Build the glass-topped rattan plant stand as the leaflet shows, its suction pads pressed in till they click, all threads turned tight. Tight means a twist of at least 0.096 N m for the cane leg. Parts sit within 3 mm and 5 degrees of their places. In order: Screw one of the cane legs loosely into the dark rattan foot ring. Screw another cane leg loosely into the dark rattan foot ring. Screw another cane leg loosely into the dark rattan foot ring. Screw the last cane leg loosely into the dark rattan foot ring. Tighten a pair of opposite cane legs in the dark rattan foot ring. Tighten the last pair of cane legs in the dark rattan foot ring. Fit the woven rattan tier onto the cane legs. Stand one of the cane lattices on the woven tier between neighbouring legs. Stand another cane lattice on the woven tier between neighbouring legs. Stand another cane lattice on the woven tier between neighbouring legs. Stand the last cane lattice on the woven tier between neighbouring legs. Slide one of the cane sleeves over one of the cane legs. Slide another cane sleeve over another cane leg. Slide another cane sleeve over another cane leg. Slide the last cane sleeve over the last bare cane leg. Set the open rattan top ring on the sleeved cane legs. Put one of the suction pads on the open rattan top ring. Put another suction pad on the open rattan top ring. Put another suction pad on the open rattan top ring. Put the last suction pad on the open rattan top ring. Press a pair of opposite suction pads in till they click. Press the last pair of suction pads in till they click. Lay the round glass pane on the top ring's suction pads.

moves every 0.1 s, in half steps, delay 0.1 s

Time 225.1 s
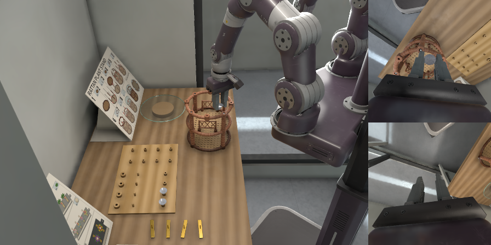C540 R601679561500600499412500453029e619563527 L521691510498600500413498451026e543576477

L560480582
L545510562
L525530534
L510534516
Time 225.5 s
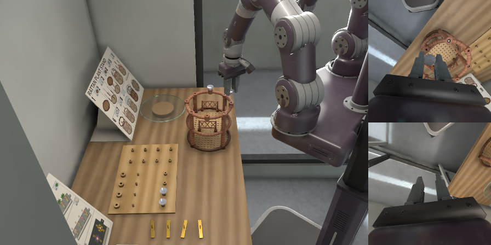C540 R601679561500600499412499453029e619563527 L531690523499600500413499451026e547577482

L502524502
hold
hold
hold
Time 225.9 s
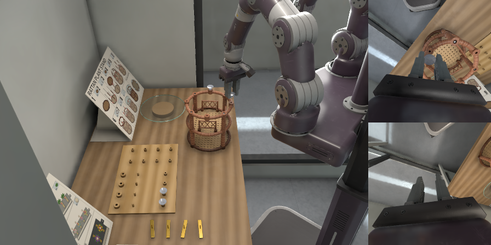C540 R601679561500600499412499453029e619563527 L531694524499600500413500451026e547580486

L502498498
L502500498
L500508498
L498518498
L498524498
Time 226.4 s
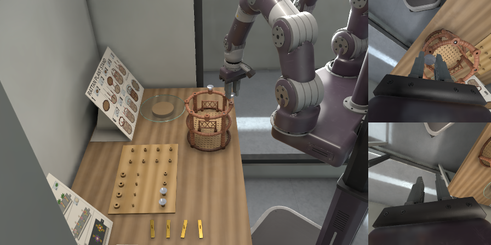C540 R601679561500600499412499453029e619563528 L531696524499600500413499451026e547582487

L500524498
L501522496
L501518496
hold
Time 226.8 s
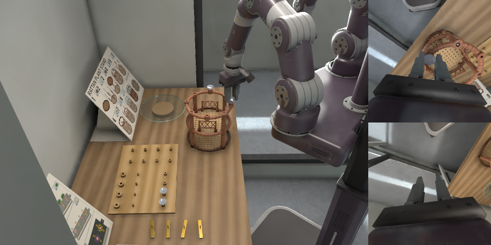C540 R601679561500600499412499453029e619563528 L531701524499600500413499451026e546585489

L500502498
hold
hold
L502500498500500500516
hold
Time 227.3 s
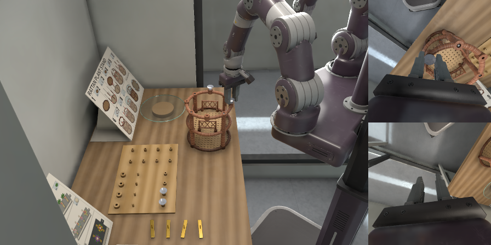C540 R601679561500600499412499453029e619563528 L531701524499600500413500451028e546585489

hold
hold
L500494498
L501480496
L499464494
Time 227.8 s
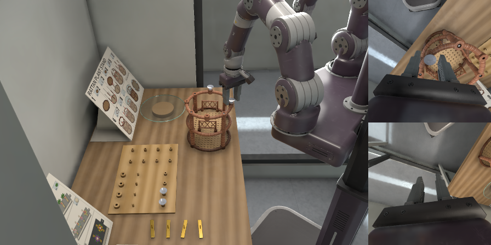C540 R601679561500600499412499453029e619563528 L531701524499600500413499451042e546584488

L491446482
L481440465
L465466436
L451502409
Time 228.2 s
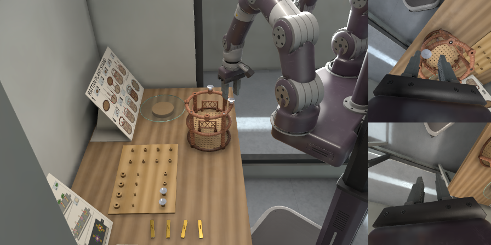C540 R601679561500600499412499453029e619563528 L529691521499600501413500451042e546578482

L440532391
L435546387
L431554386
L430554388
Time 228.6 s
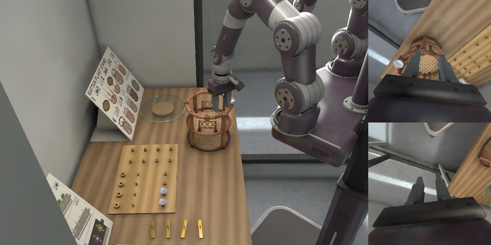C540 R601679561500600499412499453029e619563528 L517696501500600501413500451042e538577474

L424554391
L419552394
L414552400
L410554403
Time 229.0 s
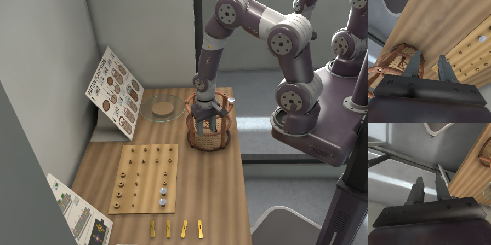C540 R601679561500600499412499453029e619563528 L501707479500600501413500451042e522585465

L405554408
L402552412
L400552414
L402554418
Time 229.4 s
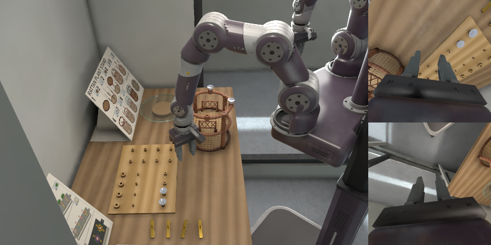C540 R601678561500600499412499453029e619563528 L481718461500600501413501451042e506596453

L416566430
L436576445
L465568468
L488548486
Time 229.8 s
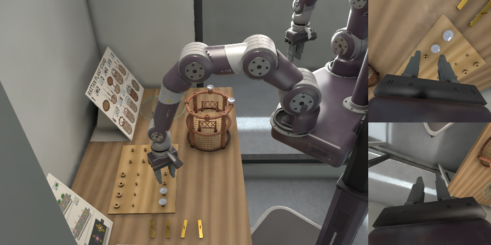C540 R601678561500600499412499453029e619563527 L463732446500600500413500451042e496613444

L499524496
L502506500500500502500
hold
hold
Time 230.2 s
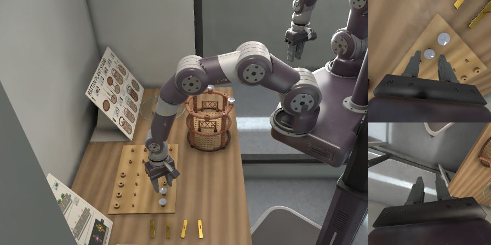C540 R601678561500600499412499453029e619563527 L462738445500600500413500451042e494619443

L500514500
L500530500
L502536500
L502530500
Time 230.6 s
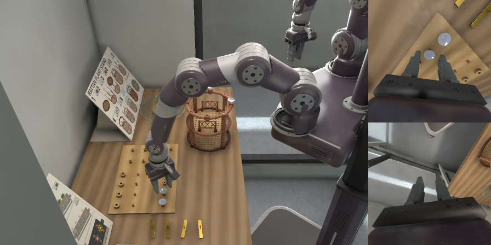C540 R601678561500600499412500453029e619563528 L461743445499600500413499451042e493624443

L502516500
L504504499500500502460
L502498498500500502460
L504498501500500500473
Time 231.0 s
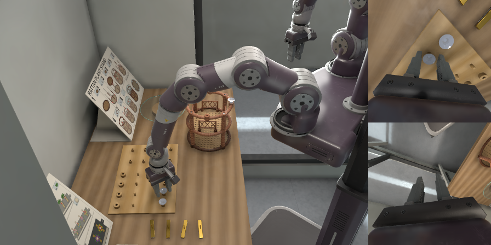C540 R601678561500600499412500453029e619563527 L461746445499600500413499451026e493626443

hold
L502496500
L502482500
L503464505
L509438522
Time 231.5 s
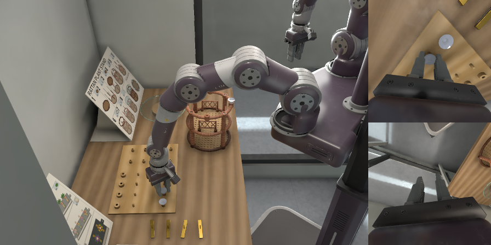C540 R601678561500600499412500453029e619563527 L461745445499600500413499451025e493625443

L516420543
L521418574
L529426600
L533434614
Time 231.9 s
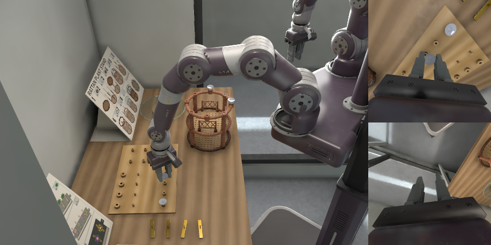C540 R601678561500600499412500453029e619563528 L465729456498600499413498451025e499609452

L532436616
L532436616
L533434614
L534434617
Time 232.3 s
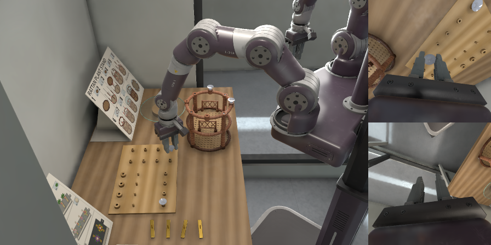C540 R601679561500600499412500453029e619563527 L470717477498600499413498451025e505601463

L532434616
L532436616
L532434618
L532436616
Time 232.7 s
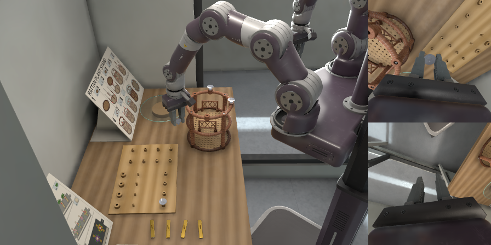C540 R601678561500600499412500453029e619563527 L477704501498600499413498451025e515594475

L531440612
L528454593
L521470572
L512498540
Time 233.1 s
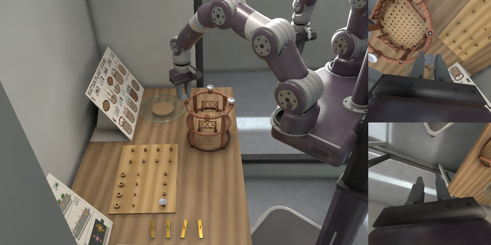C540 R601679561500600499412500453029e619563527 L484692523499600499413499451025e522592484

L505516519
L503516507
hold
hold
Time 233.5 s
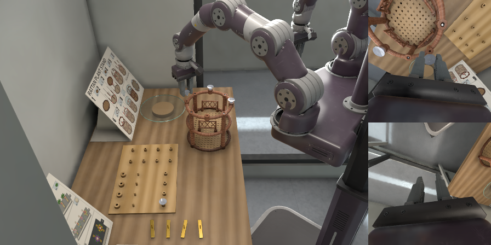C540 R601679561500600499412499453029e619563527 L485694529499600500413499451025e523595488

hold
hold
hold
L499500496
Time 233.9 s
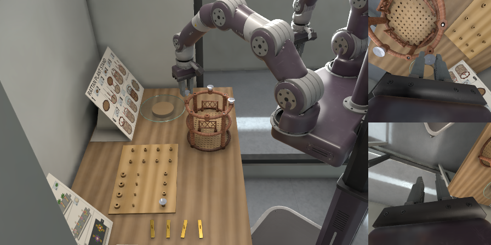C540 R601679561500600499412499453029e619563527 L486694529499600500413499451025e523595487

hold
L501498496
hold
hold
L502508498
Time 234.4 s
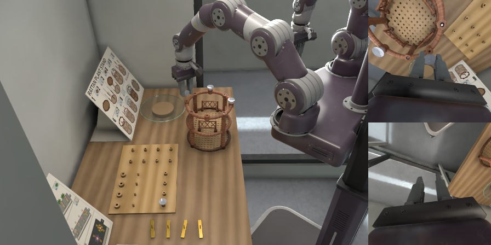C540 R601679561500600499412499453029e619563527 L485694529499600500413499451025e522595487

L502518498
L500524498
L500524498
L500522498
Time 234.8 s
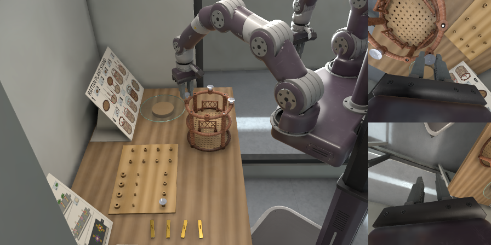C540 R601679561500600499412499453029e619563527 L485697529499600500413499451025e522597488

L500516498
L500508498
L503506496
hold
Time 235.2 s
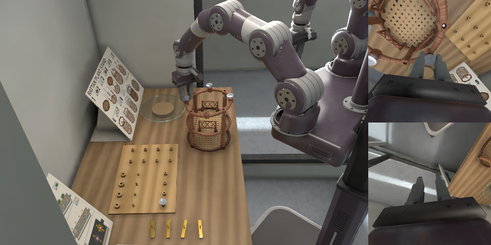C540 R601678561500600499412499453029e619563527 L485700529499600500413499451025e521599489

hold
hold
L505504497
L505500497
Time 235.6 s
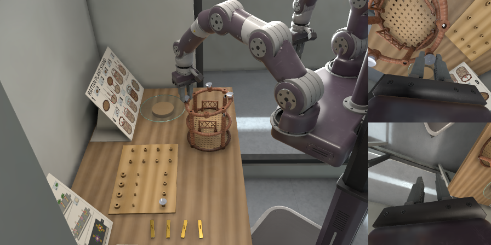C540 R601679561500600499412499453029e619563527 L485700529499600500413499451025e521599489

L505494497
L505484497
L502474498
L500470500
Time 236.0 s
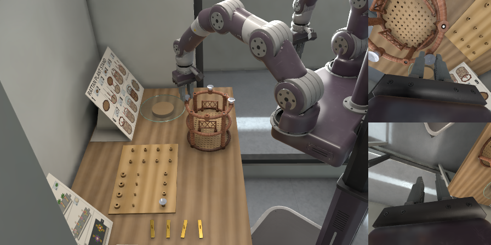C540 R601679561500600499412499453029e619563527 L485697529499600500413499451025e522597488

L500474498
L502482498
L500490498
hold
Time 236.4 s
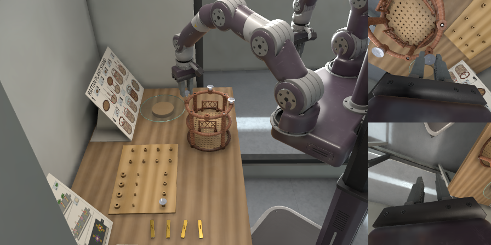C540 R601678561500600499412499453029e619563527 L485694529499600500413499451025e523595487

hold
hold
L502508498
L502518498
L502524498
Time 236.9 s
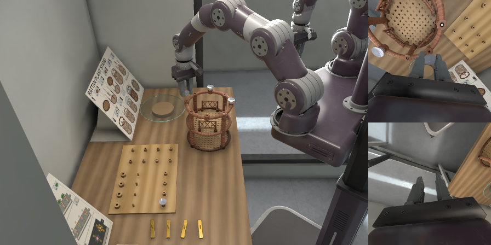C540 R601679561500600499412499453029e619563527 L485695529499600500413499451025e522596488

L500524498
L500522498
L500516498
L502510498
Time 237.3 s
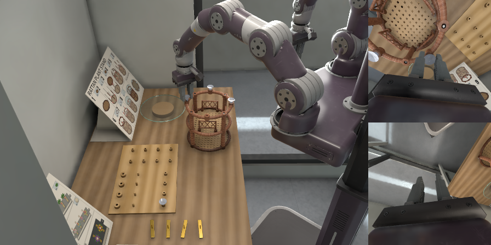C540 R601679561500600499412499453029e619563527 L485700529499600500413499451025e521598489

hold
hold
hold
hold
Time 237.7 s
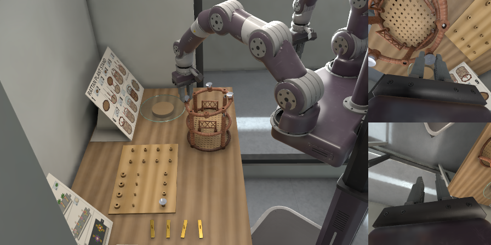C540 R601679561500600499412499453029e619563527 L485700529498600500413499451025e521599489

hold
L505496497
L505488497
L504480499
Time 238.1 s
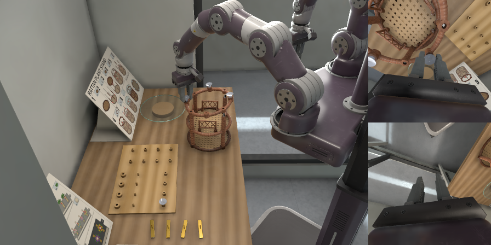C540 R601679561500600499412499453029e619563527 L485700529499600500413499451025e521598489

L502472498
L500470498
L501476496
L500486498
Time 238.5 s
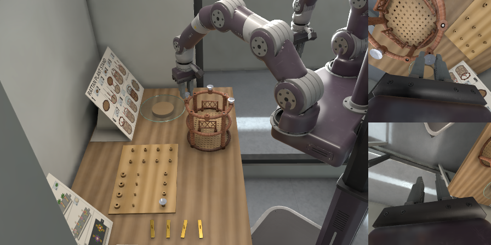C540 R601679561500600499412499453029e619563527 L485695529499600500413499451025e522595487

hold
hold
hold
L503508496
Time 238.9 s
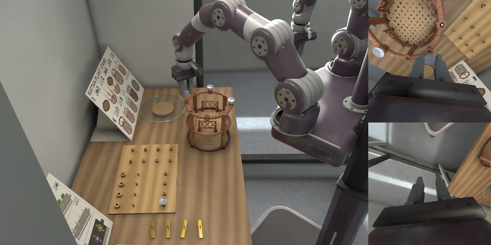C540 R601679561500600499412499453029e619563527 L485694529499600500413499451025e522595487

L503518496
L502526498
L500524500
L500522498
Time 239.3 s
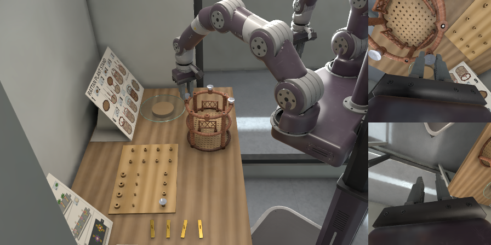C540 R601678561500600499412499453029e619563527 L486698529499600500413499451025e522597488

L500518498
hold
hold
hold
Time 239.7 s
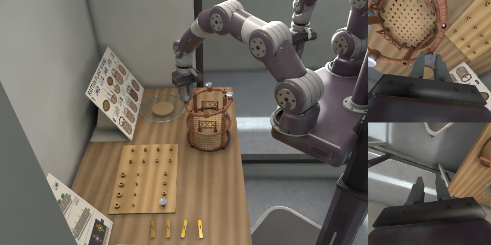C540 R601678561500600499412499453029e619563527 L485700529499600500413499451025e521599489

L505498497
L505490497
L504480499
L502472498
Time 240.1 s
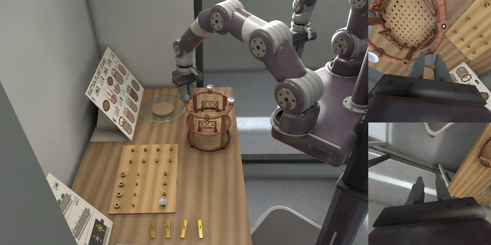C540 R601679561500600499412499453029e619563527 L485699529499600500413499451025e521598489

L500470498
L501476496
L500484498
hold
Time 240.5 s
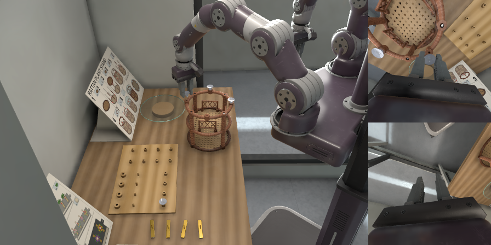C540 R601678561500600499412499453029e619563527 L485694529499600500413499451025e522595487

hold
hold
L500510500
L500520502
L500524502
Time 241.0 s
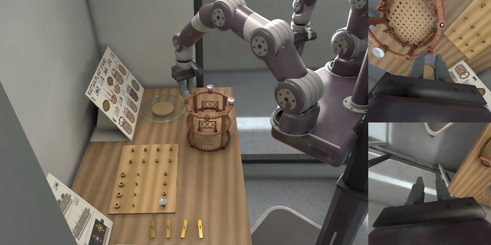C540 R601678561500600499412499453029e619563527 L485695529499600500413499451025e522596488

L500524500
L500522498
L502518498
L502510498
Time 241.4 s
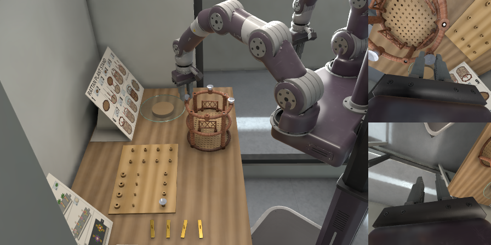C540 R601679561500600499412499453029e619563527 L485700530499600500413499451025e521599489

hold
hold
hold
hold
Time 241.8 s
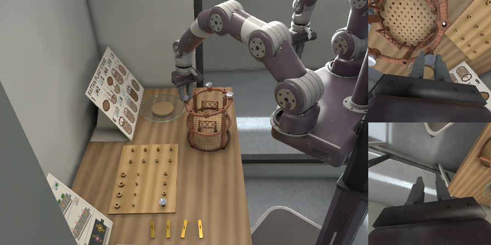C540 R601679561500600499412499453029e619563527 L485700530498600500413499451025e521599489

hold
L507498497
L507490497
L505480497
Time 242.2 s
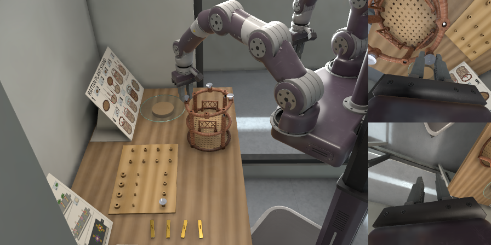C540 R601679561500600499412499453029e619563527 L485700530499600500413499451025e521599489

L503472496
L501470494
L503474494
L503484496
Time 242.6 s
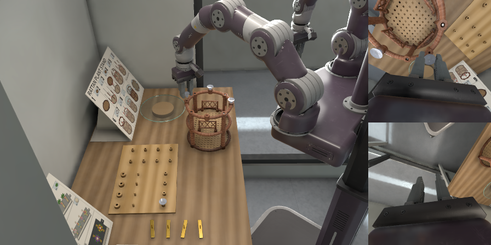C540 R601678561500600499412499453029e619563527 L485694529499600500413499451025e522595487

hold
hold
L500510500
L502520500
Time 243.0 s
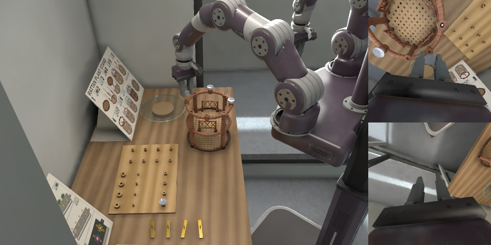C540 R601679561500600499412499453029e619563527 L485694529499600500413499451025e523595487

L502526500
L502524500
L502522498
L500516498
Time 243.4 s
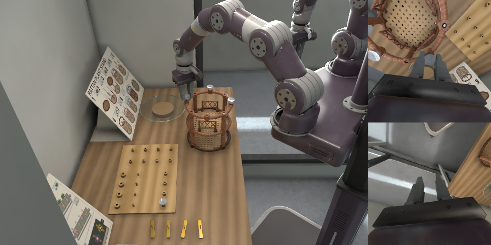C540 R601679561500600499412499453029e619563527 L486700530499600500413499451025e521599489

L500510498
hold
L505508497
hold
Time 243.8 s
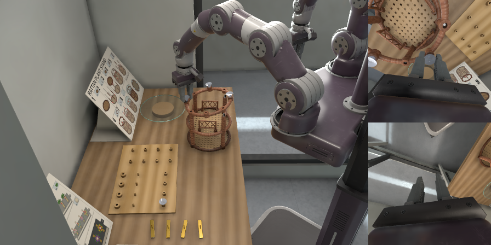C540 R601679561500600499412499453029e619563527 L485700530499600500413499451025e521599489

hold
L507498497
L507490497
L505480497
